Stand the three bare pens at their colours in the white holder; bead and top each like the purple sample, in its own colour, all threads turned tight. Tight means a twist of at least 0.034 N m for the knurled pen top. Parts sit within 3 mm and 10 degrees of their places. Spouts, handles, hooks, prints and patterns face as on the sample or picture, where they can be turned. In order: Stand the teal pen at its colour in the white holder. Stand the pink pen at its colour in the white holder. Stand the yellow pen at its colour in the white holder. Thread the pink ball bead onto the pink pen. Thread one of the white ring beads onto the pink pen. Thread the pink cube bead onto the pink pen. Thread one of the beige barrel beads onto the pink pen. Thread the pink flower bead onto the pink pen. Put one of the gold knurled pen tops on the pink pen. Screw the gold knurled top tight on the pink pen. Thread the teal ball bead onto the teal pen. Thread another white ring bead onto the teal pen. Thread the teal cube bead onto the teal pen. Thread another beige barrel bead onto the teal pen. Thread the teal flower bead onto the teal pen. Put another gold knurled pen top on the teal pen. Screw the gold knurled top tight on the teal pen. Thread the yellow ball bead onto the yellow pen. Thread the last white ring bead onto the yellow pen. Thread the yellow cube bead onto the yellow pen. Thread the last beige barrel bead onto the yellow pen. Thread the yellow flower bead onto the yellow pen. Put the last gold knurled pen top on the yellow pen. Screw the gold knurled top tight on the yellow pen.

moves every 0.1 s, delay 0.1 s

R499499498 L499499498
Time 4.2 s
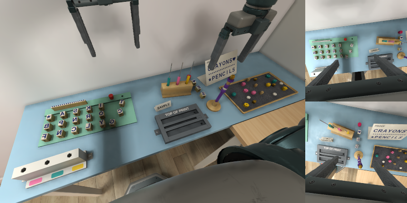C553 R569577353500600500594500535128e637503302 L469557344500600500594500535128e398508301

R499496499 L499497498
R499490499e499491502 L499490498e501492501
R500480499e499482502 L499481499e501483501
R500471498e499473501 L500472498e502475501
R500466498e498469500 L500466498e503471501
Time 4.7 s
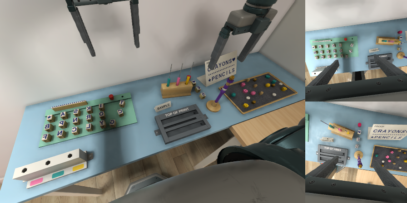C553 R569577353500600500594500535128e638502302 L469557344500600500594500535128e398507301

R499467498e498470501 L500467498e502471501
R499468498e498470502 L499468499e502472501
R499471498e499471502 L499471499e501473501
R499474498e499472502 L499474499e500475502
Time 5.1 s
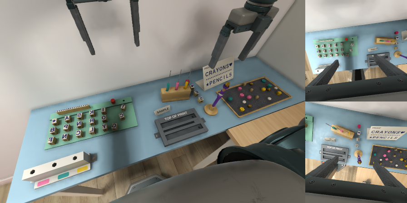C553 R569576353500600500594500535128e637501302 L469556344500600500593500535128e398506301

R499481498e499477503 L499481498e500479502
hold
hold
R500498499
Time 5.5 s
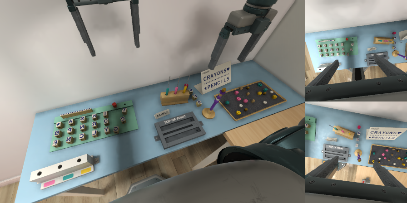C553 R569577353500600500594500535128e637503303 L469557344500600500594500535128e398508302

hold
hold
hold
R499498498
B498498505
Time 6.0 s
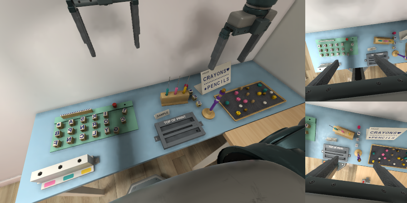C553 R569577353500600500594500535128e637503302 L469557344500600500593500535128e398508301

B495495516
B491491530
B487487542
B484483553
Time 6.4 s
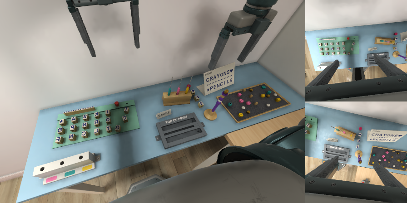C553 R570577353500600500594500535128e637503304 L469557344500600500593500535128e398508298

B481480562
B479477570
B478475575
B477475577
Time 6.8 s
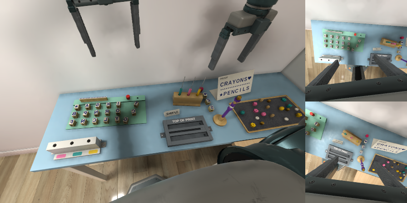C553 R570577353500600500594500535128e637503305 L470557344500600500594500535128e397508298

B477475577
B478476574
B480477569
B482480562
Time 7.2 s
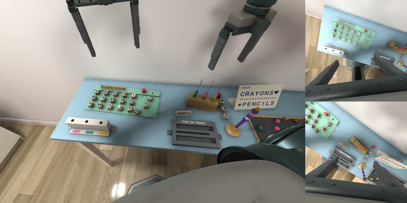C553 R569577353500600500594500535128e637503305 L469557344500600500593500535128e397508298

B485483553
B488488541
B491492528
B495496515
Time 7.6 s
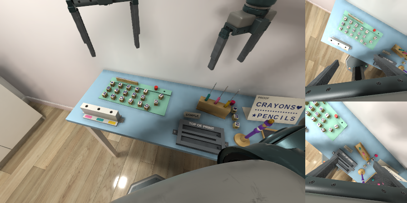C553 R569577353500600500594500535128e636503303 L469557344500600500593500535128e397508300

hold
hold
hold
hold
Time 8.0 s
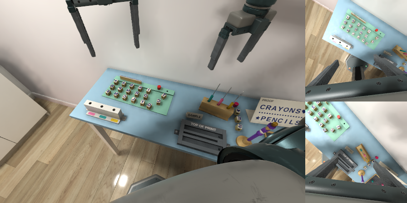C553 R569577353500600500594500535128e637503303 L469557344500600500594500535128e398508301

hold
hold
hold
R500499498
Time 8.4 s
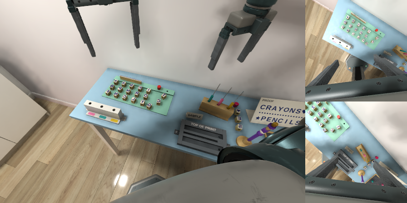C553 R569577353500600500594500535128e637503302 L469557344500600500594500535128e398508301

R501499499500501500500
R503499498500502500500
R506498498500503500500
R508498497501504500500e504502495
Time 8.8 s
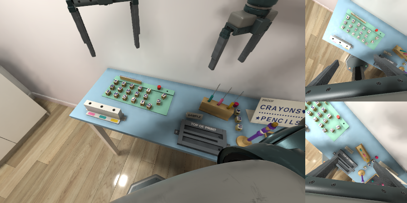C553 R570577353500600500594500534128e638504302 L469557344500600500593500535128e398508301

R509498497501505500500e505502493
R511498496501506500500e505503492
R512498496500507500500e507505492
R513498496500508501500e508507491
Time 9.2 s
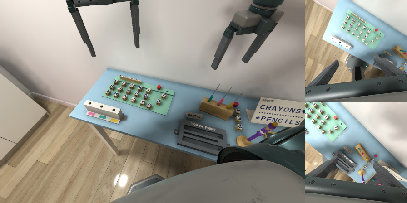C553 R574577353499600501596500528128e641505299 L469557344500600500593500535128e398508301

R514499496500509501500e509507490
R515500496501509501500e509509489
R516500495501509501500e509510489
R516501494500510501500e510512489
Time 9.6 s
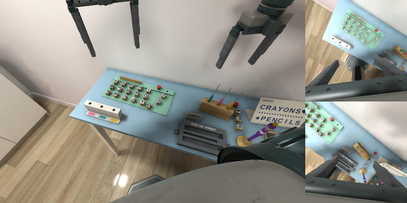C553 R579577352498600501598502518128e644509295 L469557344500600500593500535128e398508301

R516501494500510501500e510513489
R515503494500511502500e510515489
R515503494500511502500e510516489
R514504493499511502500e510518491
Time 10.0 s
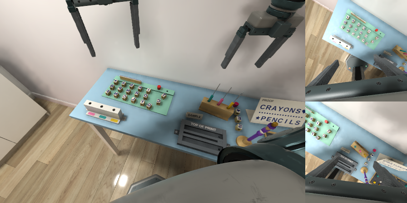C553 R584578351496600501600504506128e648514290 L469557344500600500593500535128e398508301

R513505493499511502500e510520492
R511507493499511502500e509521494
R510508494499511502500e509523495
R508508494498510502500e508523497
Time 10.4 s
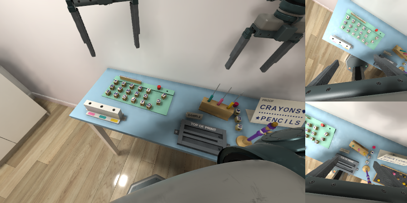C553 R588581349493600501599507493128e652520287 L469557344500600500594500535128e398508301

R507508494498510502500e508526498
R504509495498510503500e507528500
R502509496498509503500e506528502
R500510496498509502500e504527505
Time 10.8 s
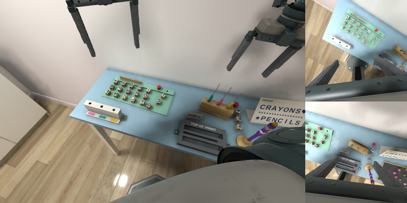C553 R590584348489599500598510481128e654528286 L469557344500600500593500535128e397508301

R499509497498508502500e503529507
R497509498498508501500e502527509
R495508500498507501500e500525512
R494507500498507501500e499524513
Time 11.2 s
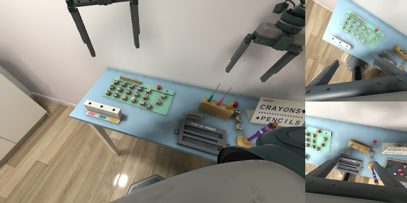C553 R590587348487599498595512472128e655536287 L469557344500600500593500535128e397508301

R493506501498506501500e498522514
R492505501498505500500e497521516
R491504502498505500500e495518519
R490503503499505499500e494516520
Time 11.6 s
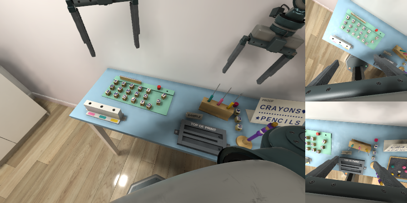C553 R587589348486599497593512466128e654543292 L469557344500600500593500535128e397508301

R490502504499505499500e494513519
R490501503499504498500e493511518
R490500503499504498500
R490498504500503498500
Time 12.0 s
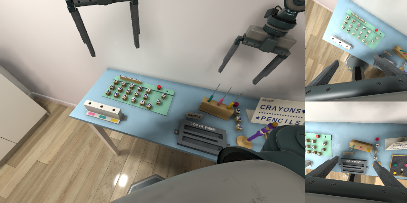C553 R584590350488599496591510461128e652546297 L469557344500600500593500535128e398508301

R491497504500503498500
R491496505500503497500e492504517
R492496504500503497500e492501517 Le501499501
R492495504501503497500e491500516
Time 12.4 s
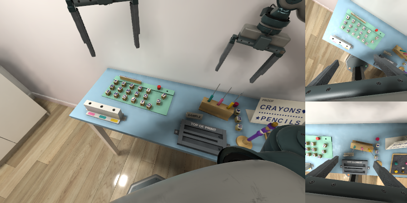C553 R582590352491599496590507457128e650548302 L469558344500600500594500535128e397508301

R493495504501503496500e493498514 Le503501501
R494494504501503496500
R495493504501503496500
R495492504501503497500
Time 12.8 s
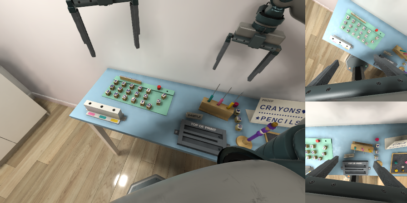C553 R580589353494600497589504455128e648548305 L469557344500600500593500535128e398508301

R496493502501502497500
R497494502501502497500e495495508
R497495501e495494506
R497495501501501498500
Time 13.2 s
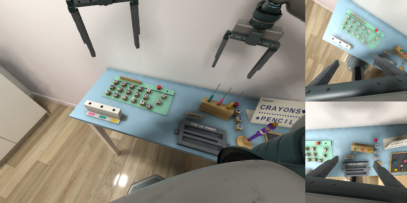C553 R579587355498600498588501452128e646546309 L469558344500600500594500535128e398508301

R498495501501501498500
R498496501501501498500
R499497500
R499497499501501499500
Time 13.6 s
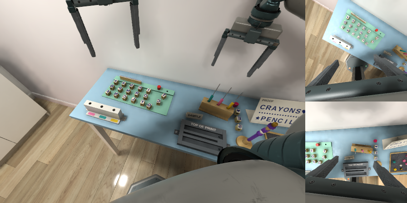C553 R578586356499600499587500451128e645545311 L469557344500600500593500535128e398508301

hold
hold
hold
hold
hold
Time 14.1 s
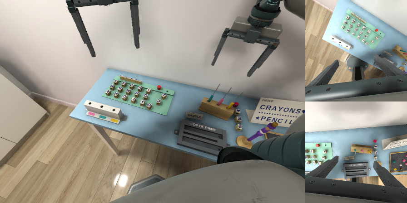C553 R578585356500600500587500451128e645545311 L469557344500600500594500535128e398508301

hold
R498498497
hold
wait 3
R499506502500499500460 L490500493
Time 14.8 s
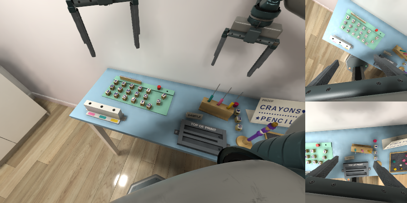C553 R578585355500600500587500451128e645545311 L469557344500600500594500535128e398508301

R498515505500499500460 L480501487
R498529506500498500460 L464501477
R497538504500498500460 L451502470e454500472
R498537502500498500460 L442502464e447495461
